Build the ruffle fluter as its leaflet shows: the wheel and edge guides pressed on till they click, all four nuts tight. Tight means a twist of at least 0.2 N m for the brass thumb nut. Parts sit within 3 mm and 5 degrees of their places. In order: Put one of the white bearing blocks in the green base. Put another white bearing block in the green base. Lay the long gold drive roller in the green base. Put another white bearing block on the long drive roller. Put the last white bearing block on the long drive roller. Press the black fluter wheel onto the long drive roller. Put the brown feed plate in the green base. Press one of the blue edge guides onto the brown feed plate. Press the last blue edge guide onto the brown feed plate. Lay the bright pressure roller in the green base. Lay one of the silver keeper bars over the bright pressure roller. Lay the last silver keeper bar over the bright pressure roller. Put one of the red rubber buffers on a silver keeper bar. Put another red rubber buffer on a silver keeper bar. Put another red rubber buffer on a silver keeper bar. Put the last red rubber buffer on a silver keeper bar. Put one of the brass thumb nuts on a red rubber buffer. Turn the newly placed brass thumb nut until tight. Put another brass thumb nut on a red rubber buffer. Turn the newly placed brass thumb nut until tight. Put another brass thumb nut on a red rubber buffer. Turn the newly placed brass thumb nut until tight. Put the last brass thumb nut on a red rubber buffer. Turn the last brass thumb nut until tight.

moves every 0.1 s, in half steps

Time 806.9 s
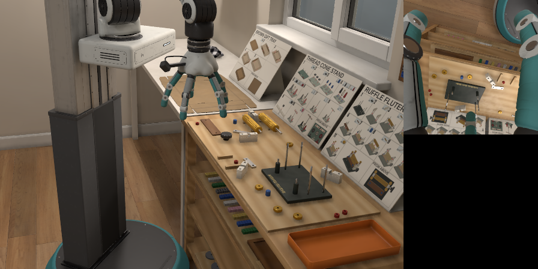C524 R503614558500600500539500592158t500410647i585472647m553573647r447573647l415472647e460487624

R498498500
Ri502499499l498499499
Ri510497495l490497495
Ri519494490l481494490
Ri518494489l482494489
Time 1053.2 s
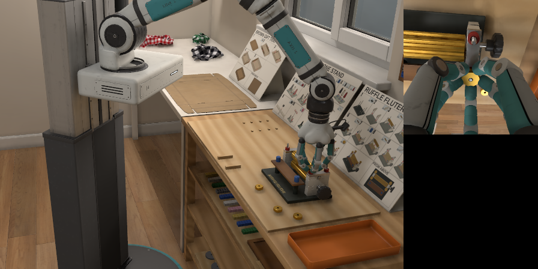C524 R591668576500600500436500423020t500483646i517494646m511515646r489515647l483494646e520533593

R496498498500602500500
R496496498500602498500
R496498498500604500500
R496498498500590500500
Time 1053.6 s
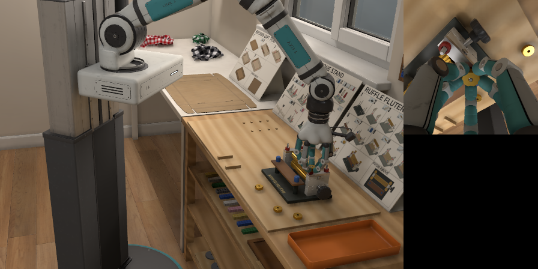C524 R591668576500600500401500489020t500483646i517495646m510515646r489515647l483494646e520533593

R496498498500552500500
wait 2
Rt500511494i484507490m491487491r509485490l515506491
Rt500505497i493503496m496494496r504493496l507503496
R496496498t500499500i500501500m500500501r500500501l500500501
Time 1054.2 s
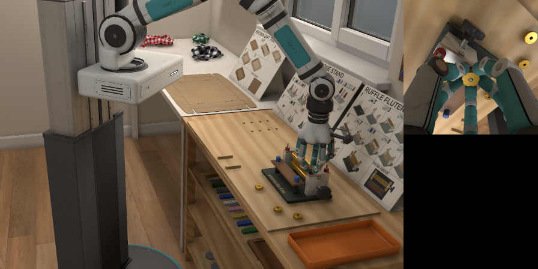C524 R591668576500600500400500504020t500483646i517494646m511515646r489515647l483493647e520533593

R498494498500492500500i501500500m500501500r500501500l499500500
R498492500500456500500m500501500r500501500
R498490500500416500500t500500499i501500499m501501499r500501499l500500499
R498490498500398500500t500499499i502499499m501501499r499501499l499500499
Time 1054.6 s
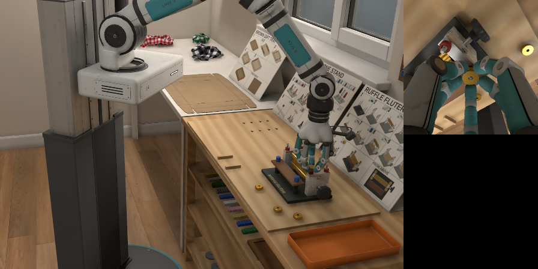C524 R591667576500600500404500471025t500480647i519494647m511517647r488517647l481493647e520533593

R498494498500396498500t500497499i503499499m502502499r498503499l497499499
R498498498500396498500t500497500i503499500m502502500
R498498500500394500500r499502500
R498498500500394500500t500499501l499500501
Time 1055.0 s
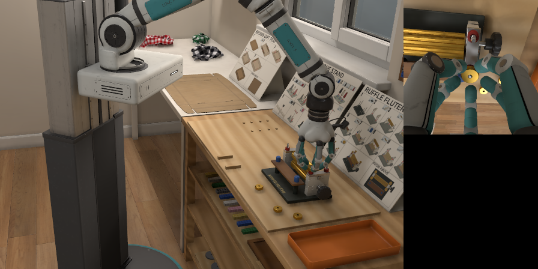C524 R591667576500600500453500412030t500478646i521493646m513519646r486519646l478492646e520532593

R498498500500394500500t500499501
R496498498500396500500l499501500
R498498498500396500500
R498498498500394500500
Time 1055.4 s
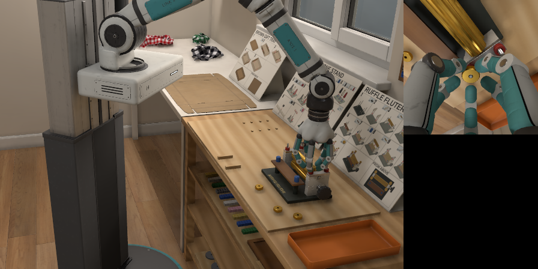C524 R591667576500600500530500405031t500477647i522493646m513519646r486520646l478493646e520532593

R498498498500394500500
R498498500500396500500
R498498500500396500500
R498498500500394500500
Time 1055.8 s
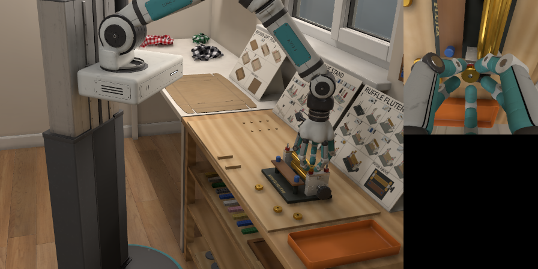C524 R591667576500600500589500455031t500477647i522493646m513519646r486520646l477493646e520533593

R498498498500394500500
R496498498500394500500
R496498498500394500500
R498498498500396498500
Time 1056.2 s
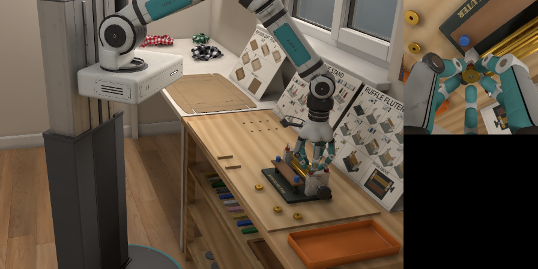C524 R591667576500600500594500533031t500477647i522493646m513519646r486520646l477493646e520532593

R498498500500396498500
R498496500500394500500
R498496500498402500500
R498498498498440500500
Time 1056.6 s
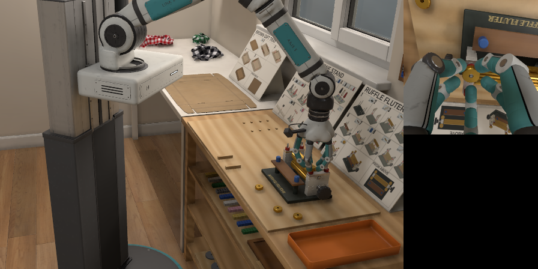C524 R591666576500600500545500590031t500477647i522493646m513519646r486520646l477493646e519532593

R498498498500478500500
R498498498
hold
Rt500502500i499500501m500500501r500499501l501500501
R496504500t500505500i496501501m498497501r502496501l504501501
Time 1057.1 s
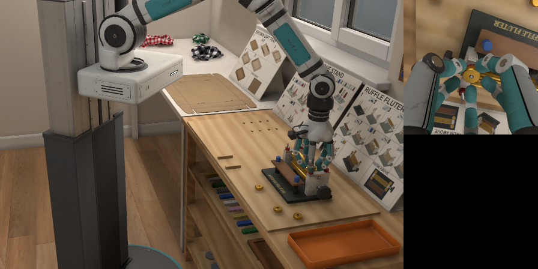C524 R591667576500600500536500593031t500477647i522493646m513519646r486520647l477493647e520532593

R498510502t500505500r503496500l505501500
Rt500505500i494502500m497495500r504495500l506502500
R498500500500502500500t500500499i494502499m497495499r504495499l506502499
Rt500500499i499501499m499499499r502497499l501501499
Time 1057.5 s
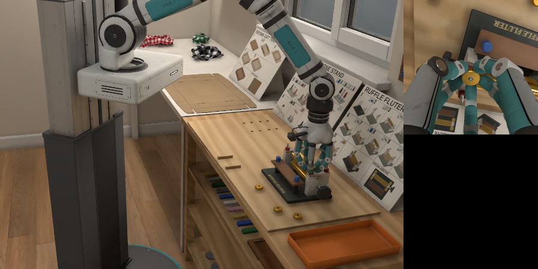C524 R591668576500600500536500593023t500480647i518494648m511516648r489516648l482494648e520533593

R498500498500508500500t500507497i492503496m495493496r504494496l508502496
R498500498500542500500t500512495i486505492m492489493r508489492l514504492
R498498498500580500500i485505492m492489493
R498498500500600500500t500511494i485505491m491488492r508488492l514504492
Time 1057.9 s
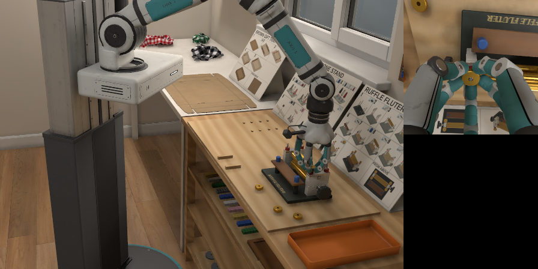C524 R591668576500600500563501577020t500482647i517494647m511515647r490515647l483495647e520534593

R498498500500604498500t500512494i484506490m490487491r509487491l516503491
R498496500500604498500t500513493i482507489m489486490r510485490l518504490
R498496498502604500500t500514493m489485489l519504489
R498496498502604500500l519503489
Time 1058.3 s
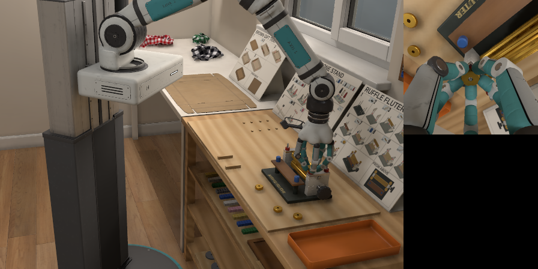C524 R591668576500600500600500510020t500482647i517494647m511515646r490515646l483495647e520534593

R498496500500604500500i482508489m489485490
R498496500500604498500
R498496500500604498500
R498496500500604500500
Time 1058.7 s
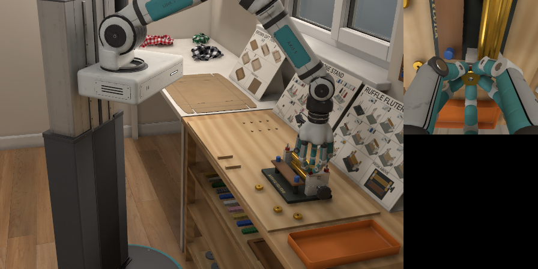C524 R591668576500600500577500437020t500482647i517494647m511515647r490515647l483495647e520533593

R498496500502604500500r510484489l519502489
R498496500500604498500
R498496500500606500500
R498496500500606500500
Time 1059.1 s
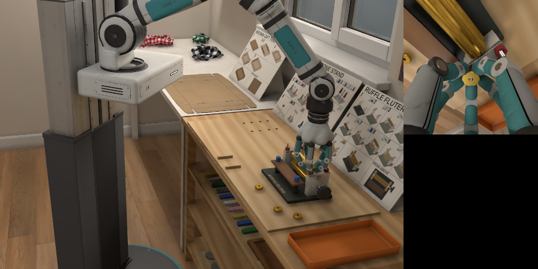C524 R591668576500600500510500400020t500482647i517493647m511515647r491515647l483496646e520534593

R498496498500602500500
R498496500500594498500i483510489m487486489r507482489l520499489
R498496498500586498500
R498496498500582500500i484513489m484488489r504480489
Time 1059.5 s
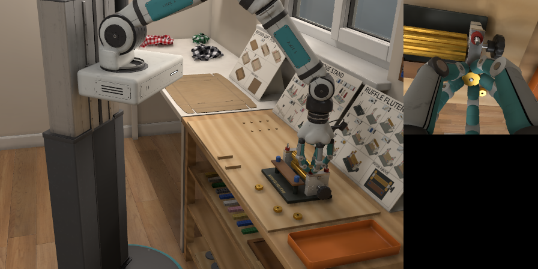C524 R591668576500600500443500418020t500483647i516491647m513513647r493517646l484495646e520533593

R498496498500580500500
R498496498500580500500i485515489r503479489l518500490
R498496498500580500500
R496496498500582500500i485516489m482490489r501477489l519499490
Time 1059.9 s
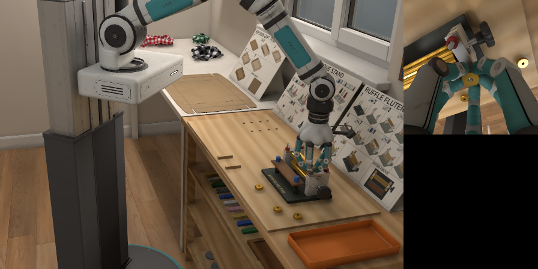C524 R591668576500600500407500464019t500483647i515493646m513511646r495518646l482496646e520534593

R496496502500576500500i486513490m482493490r499476489l521496489
R496496502500548500500i486514490m481494491r498475489l522494489
Ri486515490m479495491l523493488
R496496500500506500500t501512493i487515490l520502489
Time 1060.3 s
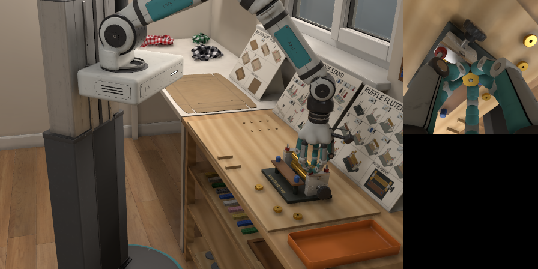C524 R591668576500600500400500499020t500483646i515493646m515510646r491516647l484491646e520533593

Rt501512493m478495490r503477488
hold
Rt501509495i489507493m485493492r506484491l515502492
Rt500503499i497504498m495498498r501493498l505501498
Rt500499500i501500500m500501500r499500500l500499500
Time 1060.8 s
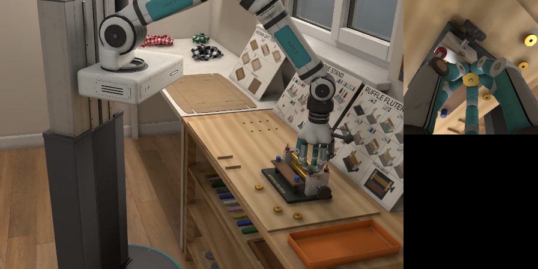C524 R591668576500600500400500500021t500483647i516492646m516510646r491517647l484492646e520534593

Rl500499500
R496496500t500499500m499502500r498500500l499499500
R496484500i501501499
R496470498500498500500t500498499i503501499m500503499r498502499l497499499
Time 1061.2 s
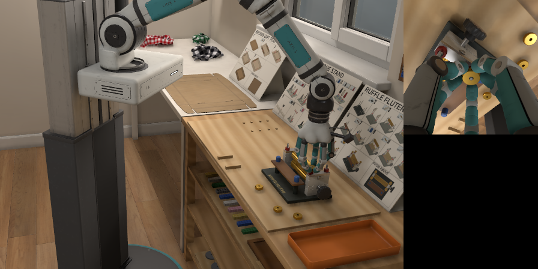C524 R591667576500600500400500500025t500481647i518491647m517512647r489518648l482491647e520533593

R495460494500492500500t500493499i507500499m501507499r496504499l494499499
R493460489500482500500t500490499i510498500m503510500r494506499l490499500
R490472479500466500500t500490500i510498501m503511501r493507500l489499501
R485488469500448500500m502508501l493499501
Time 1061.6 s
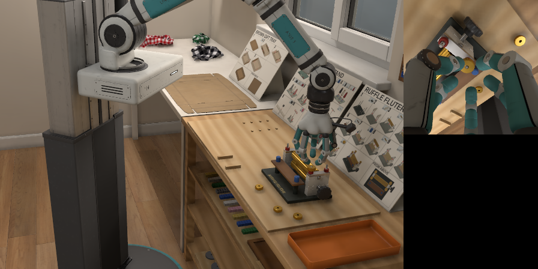C524 R590660574500600500401500485041t500471646i527491646m518521646r484523646l473490646e517528593

R480498460500434500500
R478500456500426500500i502500500m500502500r499501500
R478502456500422500500l499500500
R477508454500420500500
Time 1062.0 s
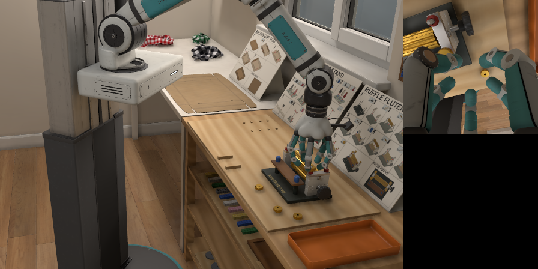C524 R586660565500600500423500437048t500468646i530490647m519525647r481526647l470490647e515527588

R477526454500420500500
R477546454500420500500
R477564454500420500500
R478574456500422500500
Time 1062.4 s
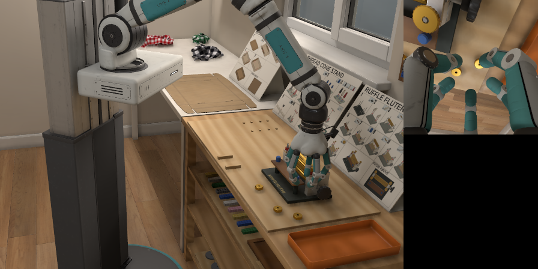C524 R581670555500600500473500404048t500468646i530490647m519526647r481526647l470490647e516533582

R480574460500430498500
R483568466500440498500
R486550477500456500500
R491530487500474500500
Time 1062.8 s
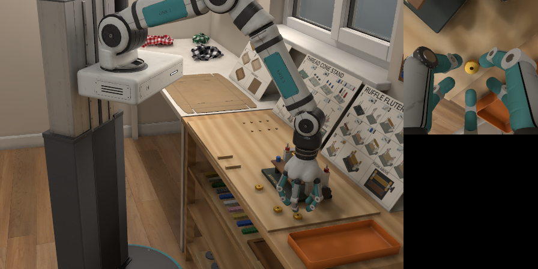C524 R578684548500600501517501401048t500468646i530490647m519526647r481526647l470490647e519543576

R495512492498488498500
hold
R498498500500500500500
hold
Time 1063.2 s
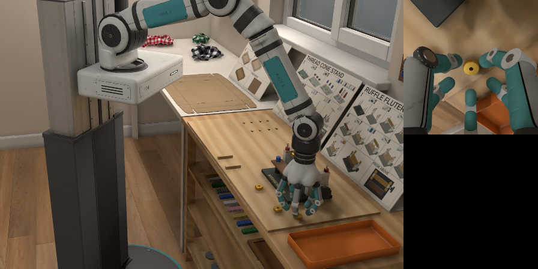C524 R577686547500600500523500403048t500468646i530490647m519526647r481526647l470490647e519544575

hold
R498510500t500501500i498501500m499499500r501499500l502501500
R498524500t500504500i495502500m497496500r503496500l505502500
R498530500
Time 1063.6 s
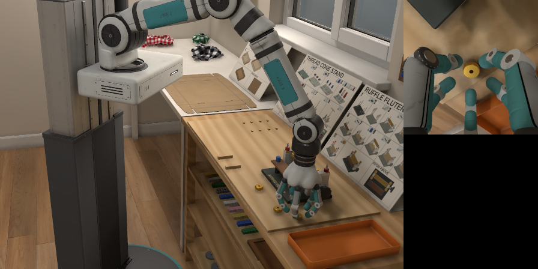C524 R577689547500600500522500403045t500470646i529491647m518524647r482525647l471490647e520546575

R500524500t500504500i495501500m497496500r503496500l505502500
R498514500t500504500i495501500m497496500r503496500l505502500
R498504500t500504500i495501500m497496500r503496500l505502500
Rt500504501i495502500m497496500r503496500l505502500
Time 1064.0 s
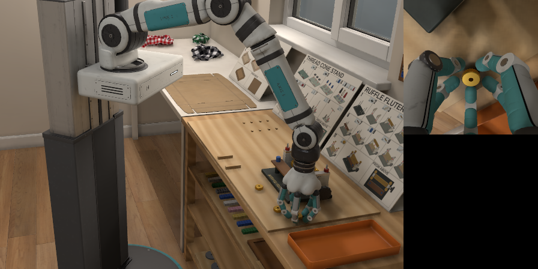C524 R578693547500600500522500403033t500475646i523492647m514520647r486520647l477493647e521549574

Rt500504501i495502500m497496500r503496500l505502500
Rt500505500i495502500m497496500r503496500l505502500
Rt500506500i495502500m497496500r503495500l506502500
Rt500506500i499500500m499499500r501499500l501500500
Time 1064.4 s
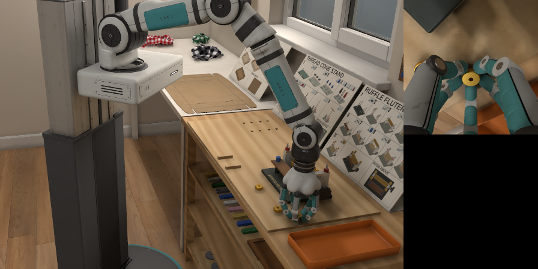C524 R578693547500600500522500403023t500481647i518494648m512516647r488516647l482494648e521549574

Rt500502500i497501499m498498499r501498499l503501499
Rt500505497i490503495m494492495r506492495l510503495
Rt500509494i484505491m490486491r510486491l516505491
R498498500t500513492i480507488m488483488r512483488l520507488
R498484500500498500500
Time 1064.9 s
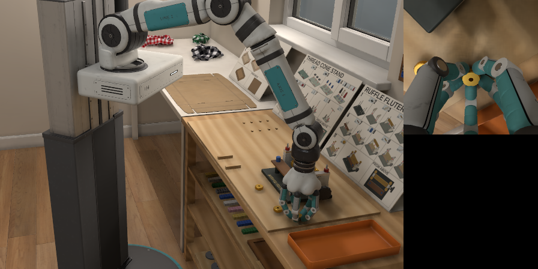C524 R578693547500600500522500403020t500483646i517494647m511515647r489515647l483494647e521549574

R498466500500496500500
R501440506500488500500i482507489
R501420514500476500500
R503410526500458500500
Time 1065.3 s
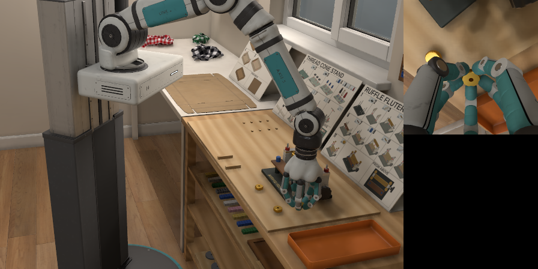C524 R578681548500600500532500405020t500483646i517494647m511515647r489515647l483494647e518540577

R504412536500442500500
R506416544500430500500
R508426545500422502500
R508450545500420502500
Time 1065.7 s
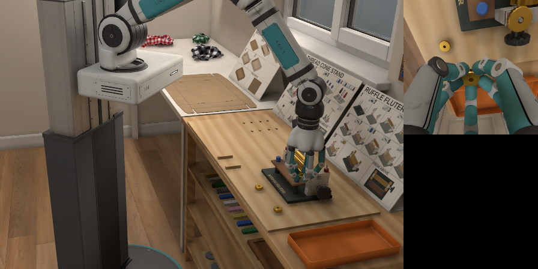C524 R580663558500600499574500433020t500483646i517494647m511515647r489515647l483494647e513527584

R506476546502422502500
R507490548502422500500
R506496546500420500500
R506498546500420500500i482508489l518508489
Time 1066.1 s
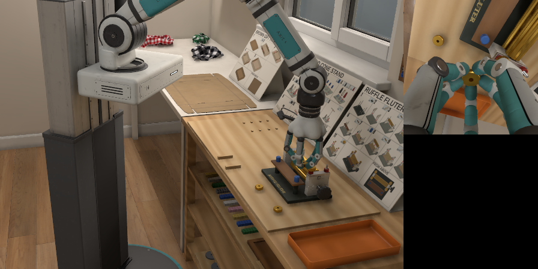C524 R582660568500600500599500487020t500483646i517494647m511515647r489515647l483494647e513525590

R507498548500420500500
R507498548500420500500
R506498546502422500500
R506498544502422500500
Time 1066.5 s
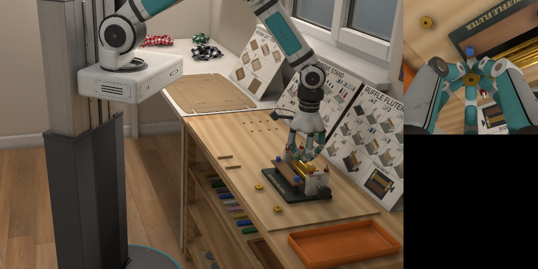C524 R584660578500600500589500545020t500483646i517494647m511515647r490515647l483495647e514524595

R506498546500420500500
R507498548500420500500
R507498548500420500500
R506498546500420500500
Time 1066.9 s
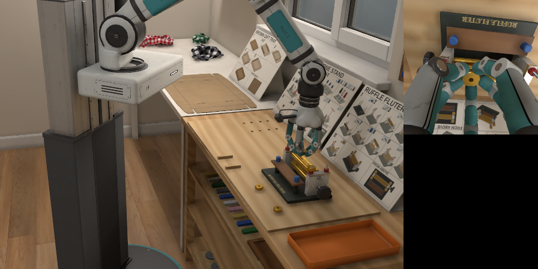C524 R586660589499600499547501588020t500483646i517494647m511515647r490515647l483495647e515524600

R506496546502422500500t500511494i482509489m489483489r510483489l518508489
R506496546502422500500
R506498546500420498500
R506498546500420498500
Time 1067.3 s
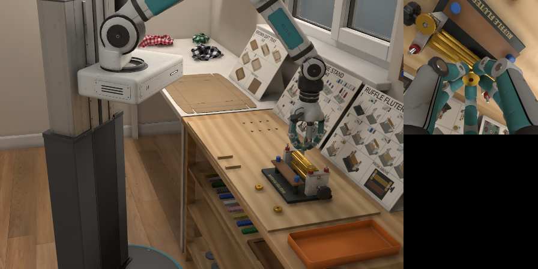C524 R588660599500600500489500599020t500483646i517495647m511515647r489515647l483494647e516525605

R506498546500420500500
R506498546500420500500
R507498548502422500500
R506498546502422500500
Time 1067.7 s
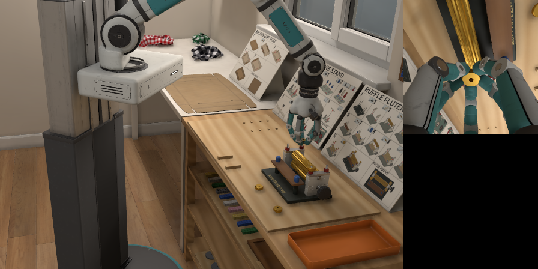C524 R590660609500600500434500575020t500483646i517495647m511515647r489515647l483494647e517525610

R504498546500422500500
R504500542500428500500l518509489
R503502534500440500500
R502508524502458500500
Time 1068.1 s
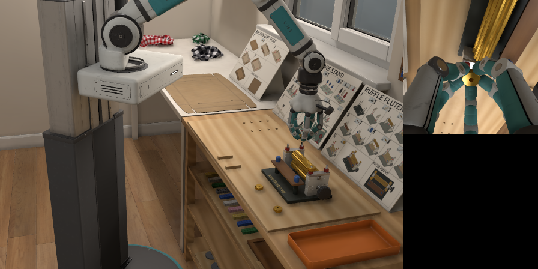C524 R591661619500600499405500531020t500483646i517495647m511515647r489515647l483495647e518527615

R501512514502474498500
R500508504500488498500
R498502500500496500500
hold
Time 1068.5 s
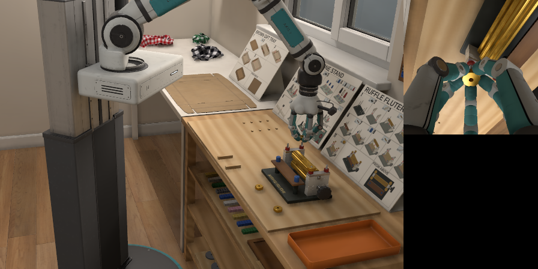C524 R592663621500600500402500519020t500483646i517495647m511515647r489515647l483495647e519528616

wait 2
R498498498
hold
R498500496
R498502496
R498504498500502500500
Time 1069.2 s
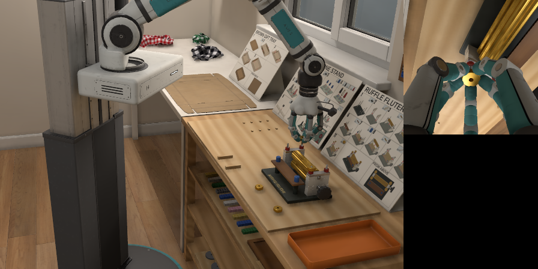C524 R592664620500600500402500519020t500483646i517495647m511515647r489515647l483495647e519529616

R498506498
R498508500
R498508500
R498510498
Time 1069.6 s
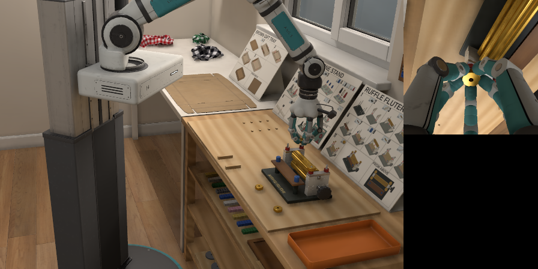C524 R592666620500600500402500520020t500483646i517495647m511515647r489515647l483495647e520530616

R498508498
R498504498i482509489m490483489l518510489
R498502498
hold
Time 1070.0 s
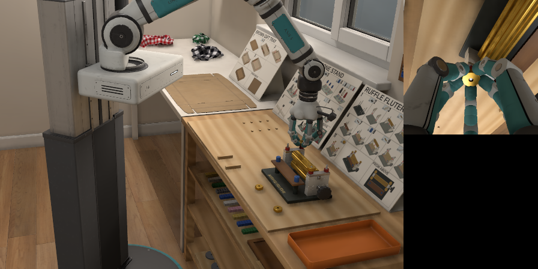C524 R592668620500600500402500520020t500483646i517495647m511515647r489515647l483495647e521531616

hold
R498498498500542498500
R496498498500586498500
R496498498500602500500
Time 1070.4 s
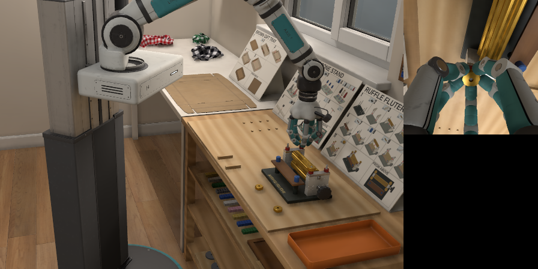C524 R592668620501600500413501549020t500483646i517495647m511515647r489515647l483495647e521531616

R496498498500602500500
R496498498500602500500
R496498498500604500500
R498498498502604500500
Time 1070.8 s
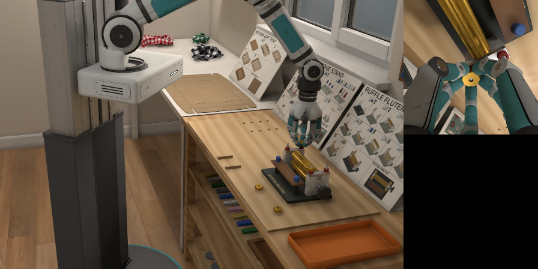C524 R592668620500600500473500596020t500483646i517495647m511515647r489516647l483496647e521531616

R498498500502602500500
R498498500500602500500i483510489m488484489l519508488
R498498500500604500500
R498498500500604500500
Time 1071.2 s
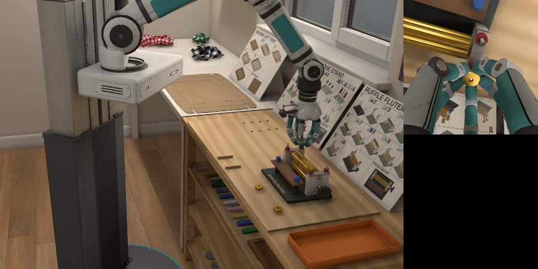C524 R592668620500600500548500588020t500483646i517495647m511515647r490515647l483495647e521531616

R498498500500602500500
R498498500500602498500
R498498500500604498500
R498498500502604500500
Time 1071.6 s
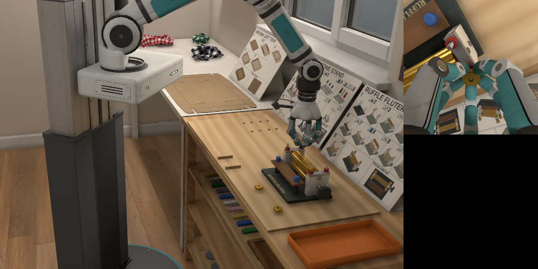C524 R592668620501600499596500529020t500483646i517495647m511515647r489515647l483495647e521531616

R500498500502602500500
R500498498500602500500
R500498498500604500500
R500498498500604498500
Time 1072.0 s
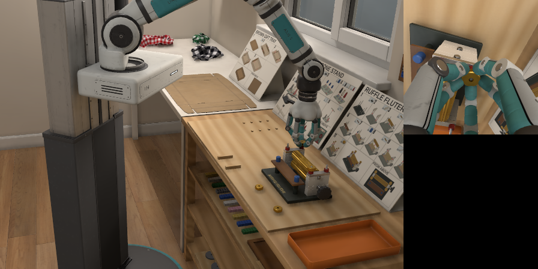C524 R592668621500600500588500453020t500483646i517495647m511515647r489515647l483495647e521531616

R500498498500602498500
R500498498502602498500
R500498498502604500500
R500498498500604500500
